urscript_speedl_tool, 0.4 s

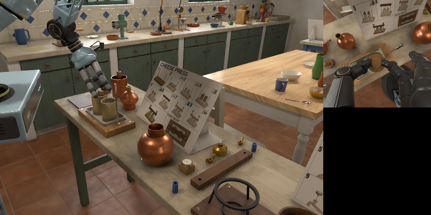R -256 369 1062, 49 87 8, 16 0 -99, 22, tips 0 -25 175, 30 94 176, 0 20 178, -30 108 170. Camera 580, 0 42 91, 100 0 0

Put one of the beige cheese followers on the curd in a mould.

speedl(in_tool([-0.028, 0.002, 0.047, 0.00, 0.00, 0.00]), a=5)
rq_move(242)
set_thumb([0.000, 0.000, 0.000])
set_index([0.000, 0.000, 0.000])
set_middle([0.000, 0.000, 0.000])
set_ring([0.000, 0.000, 0.000])
